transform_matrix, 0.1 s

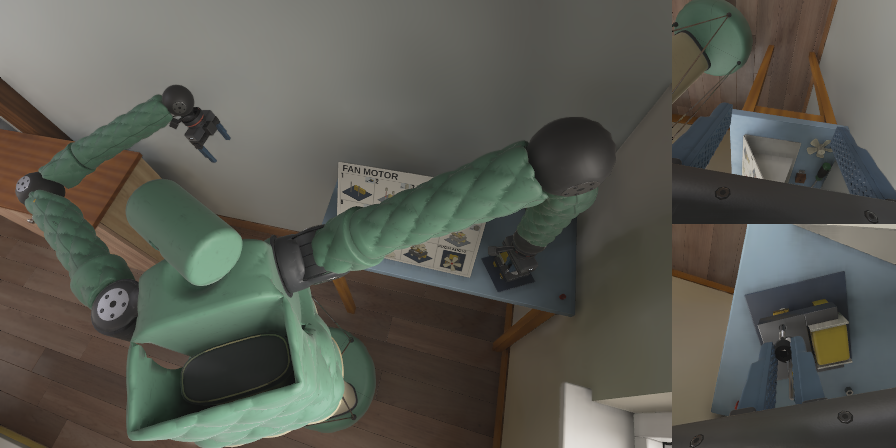R 24 -800 117, 0 0 -100, 100 -1 0, 14. L 622 6 383, -12 -17 -98, 82 -58 0, 90. Base. Camera -311 -313 1296, 49 1 -87, -24 -96 -15
right matrix: 0.006 1.000 0.001 0.024 1.000 -0.006 0.003 -0.800 0.003 0.001 -1.000 0.117; gripper: 0.014
left matrix: 0.565 0.817 -0.117 0.622 0.800 -0.577 -0.168 0.006 -0.205 0.001 -0.979 0.383; gripper: 0.090
base: 0.000 0.000 0.000

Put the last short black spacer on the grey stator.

right matrix: 0.006 1.000 0.001 0.024 1.000 -0.006 0.001 -0.799 0.001 0.001 -1.000 0.115; gripper: 0.011
left matrix: 0.565 0.817 -0.116 0.622 0.800 -0.576 -0.168 0.008 -0.205 0.002 -0.979 0.383
